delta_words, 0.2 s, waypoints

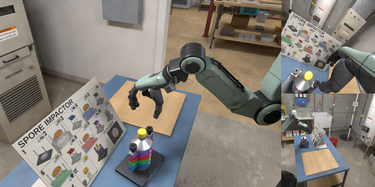R 31 468 579, -4 100 -2, -82 -2 57, 70, tips 19 12 149, 31 101 150, 8 101 149, -13 49 79. Base. Camera 1520, 2 57 82, 100 -3 0

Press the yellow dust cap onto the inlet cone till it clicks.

R right 7 up 20 away 37 tipaway 0 open 1t500500500i500500500m500500500r500500500 B500500500
